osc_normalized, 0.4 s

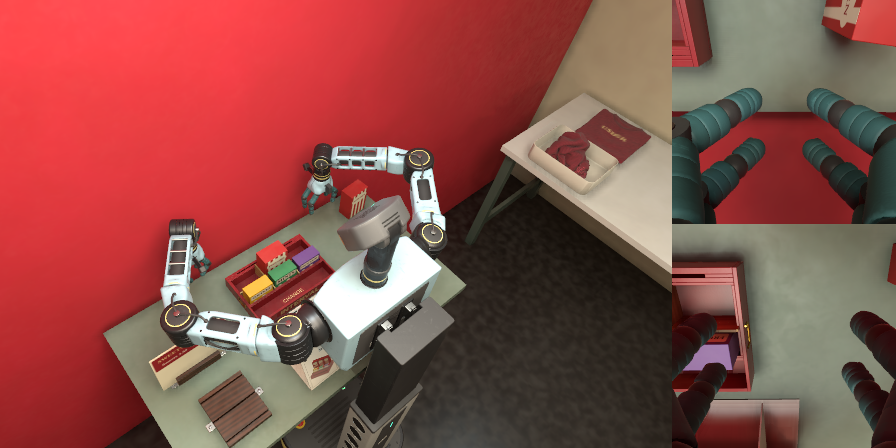R 520 -228 218, 0 0 -100, 0 -100 0, 80, tips 19 -48 131, 19 48 132, -19 48 131, -19 -48 132. L 551 260 176, 0 0 -100, 1 100 0, 26, tips 19 21 131, 19 -21 131, -19 -20 131, -19 21 131. Base. Camera -325 562 1548, 43 -45 -78, -64 -76 9

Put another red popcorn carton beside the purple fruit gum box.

[0.033, -0.258, -0.040, -0.009, 0.000, -0.449, -0.44, 0.000, 0.000, 0.000, 0.000, 0.000, 0.000, 0.000, 0.000, 0.000, 0.000, 0.000, 0.000, 0.000, 0.000, 0.000, 0.000, 0.000, 0.000, 0.53, 0.000, 0.000, 0.000, 0.000, 0.000, 0.000, 0.000, 0.000, 0.000, 0.000, 0.000, 0.000, 0.000, 0.000, 0.000]
